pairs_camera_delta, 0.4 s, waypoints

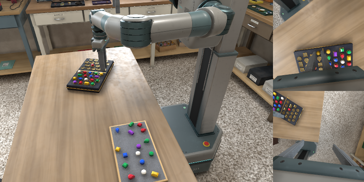R -122 -499 1274, 0 80 60, -21 -59 78, 128. L -174 -127 1126, 0 80 60, -17 59 -79, 21. Base. Camera 629, 0 -80 -60

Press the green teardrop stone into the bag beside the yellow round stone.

R: position x=+0 y=+0 z=+0 | L: position x=+56 y=+62 z=-110 rotation rx=-0.1 ry=-7.7 rz=-5.7 grip=+3 | base forward=+0 left=+0 turn_left=+0.0
